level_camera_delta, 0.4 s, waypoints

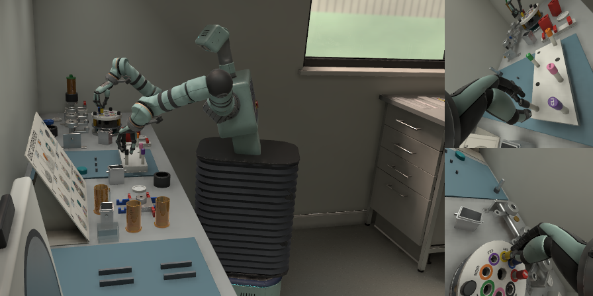R -510 579 2188, -1 100 -1, -81 -1 -58, 0, tips 12 34 104, 17 43 104, 4 44 103. L -313 620 1733, 0 100 0, 82 0 -57, 25, tips 13 -21 104, 21 -58 105, 5 -58 105. Base. Camera 713, 2 32 95, 100 -6 0

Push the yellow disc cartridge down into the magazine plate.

R498494502501500499500t502500498i503505502m500499500 L497501501500500500501t500500500i500501500m500500500 B500500500
